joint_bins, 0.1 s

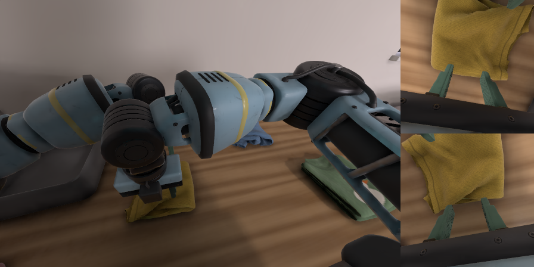R joints 140 11 -92 109 97 -87 101, 425 25 848, 11 1 -99, -5 -100 -1, 49. L joints 130 11 -83 79 97 -100 -114, 543 16 847, -10 0 -100, 5 100 0, 49. Torso joints 253. Base. Head -16 38. Camera 243 -23 1165, 76 -21 -62, -27 -96 0

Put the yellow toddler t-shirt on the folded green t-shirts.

129 139 128 137 128 127 127 120 129 117 127 118 128 129 129 120 127 128 128 128 128 128
